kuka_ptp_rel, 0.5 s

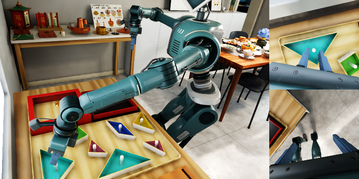R joints 100 51 -84 121 -78 98 -109, 373 -185 236, 0 0 -100, 0 -100 0, 110. L joints 93 63 -121 41 -60 56 -21, 524 647 78, 31 4 -95, 13 -99 0, 27. Torso joints 363. Base. Camera 255 1090 617, 6 -87 -49, -99 -11 8

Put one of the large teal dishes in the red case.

L: PTP_REL {A1 -5.50, A2 -2.48, A3 1.88, A4 -4.59, A5 3.28, A6 -1.67, A7 -2.84}
